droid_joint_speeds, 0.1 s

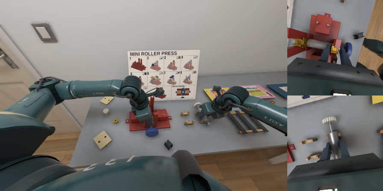R joints 69 43 -81 98 -115 71 32, 521 -169 35, 27 13 -95, 41 -91 0, 27. L joints 64 45 -74 127 -110 78 12, 372 84 83, 13 -31 -94, -91 -41 1, 31. Torso joints 365. Base. Camera 107 27 497, 68 23 -70, 32 -95 0

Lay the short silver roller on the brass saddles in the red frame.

[0.11, -0.01, 0.06, 0.10, 0.08, 0.16, 0.06, 0.99, 0.10, 0.11, 0.10, 0.10, 0.18, 0.08, -0.01, 0.72, 0.000, 0.000, 0.000, 0.00]
